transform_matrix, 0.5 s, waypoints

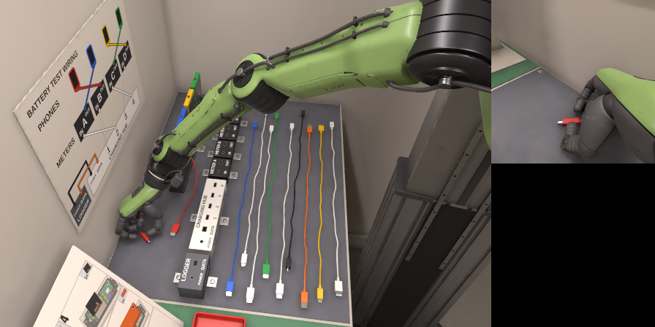R 148 -666 4, 36 22 -91, 54 -84 1, 9, tips 18 30 106, 18 65 108, 6 43 74, -10 40 66. Base. Camera 581 -275 824, -66 -21 -73, -30 95 0
matrix: 0.762 0.541 0.356 0.148 0.494 -0.841 0.223 -0.666 0.420 0.006 -0.908 0.004; gripper: 0.009; thumb: 0.018 0.030 0.106; index: 0.018 0.065 0.108; middle: 0.006 0.043 0.074; ring: -0.010 0.040 0.066
base: 0.000 0.000 0.000

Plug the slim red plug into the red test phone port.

matrix: 0.767 0.530 0.361 0.146 0.483 -0.848 0.219 -0.667 0.422 0.007 -0.906 -0.002; middle: 0.006 0.044 0.074
